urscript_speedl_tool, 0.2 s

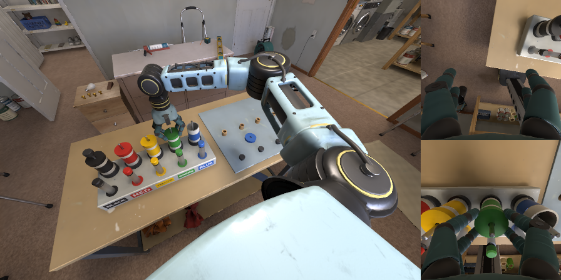R -158 426 373, 1 100 0, 90 -1 43, 37, tips 20 -26 130, 19 28 131, -19 30 131, -19 -28 131. L -520 268 33, 0 100 0, 81 0 58, 112, tips 19 66 131, 19 -66 131, -19 -66 131, -19 66 131. Base. Head -35 52. Camera 592, 0 79 62, 100 0 0

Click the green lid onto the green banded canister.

speedl(in_tool([-0.001, 0.000, 0.028, 0.00, 0.00, 0.00]), a=5) # right
rq_move(205) # right
set_thumb([0.002, 0.004, -0.009]) # right
set_index([0.000, 0.000, 0.000]) # right
set_middle([-0.015, 0.000, 0.005]) # right
set_ring([0.000, 0.000, 0.000]) # right
speedl(in_tool([0.000, 0.000, 0.000, 0.00, 0.00, 0.00]), a=5) # left
rq_move(0) # left
set_thumb([0.000, 0.000, 0.000]) # left
set_index([0.000, 0.000, 0.000]) # left
set_middle([0.000, 0.000, 0.000]) # left
set_ring([0.000, 0.000, 0.000]) # left
set_base([0.000, 0.000, 0.00])
set_head([0.00, 0.00])
